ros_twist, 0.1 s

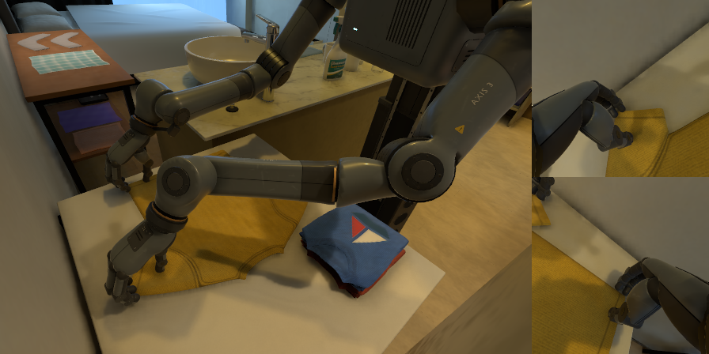R 657 -174 804, -2 0 -100, 98 21 -2, 34, tips 17 22 123, 26 72 124, 6 72 124, -15 72 121. L 673 104 802, 0 0 -100, -97 -23 0, 39, tips 17 -19 124, 26 -75 124, 6 -75 125, -15 -75 121. Base. Camera 615 430 1274, -38 -67 -64, -89 45 6

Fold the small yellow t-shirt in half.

right_twist: {linear: {x: 0.000, y: -0.001, z: -0.009}, angular: {x: 0.00, y: 0.00, z: 0.00}}
right_gripper: {position: 0.034}
right_thumb: {thumb_x: 0.000, thumb_y: 0.000, thumb_z: 0.000}
right_index: {index_x: 0.000, index_y: 0.000, index_z: 0.000}
right_middle: {middle_x: 0.000, middle_y: 0.000, middle_z: 0.000}
right_ring: {ring_x: 0.000, ring_y: 0.000, ring_z: 0.000}
left_twist: {linear: {x: 0.000, y: 0.002, z: -0.014}, angular: {x: 0.00, y: 0.00, z: 0.00}}
left_gripper: {position: 0.040}
left_thumb: {thumb_x: 0.000, thumb_y: 0.000, thumb_z: 0.000}
left_index: {index_x: 0.000, index_y: 0.000, index_z: 0.000}
left_middle: {middle_x: 0.000, middle_y: 0.000, middle_z: 0.000}
left_ring: {ring_x: 0.000, ring_y: 0.000, ring_z: 0.000}
cmd_vel: {linear: {x: 0.000, y: 0.000}, angular: {z: 0.00}}
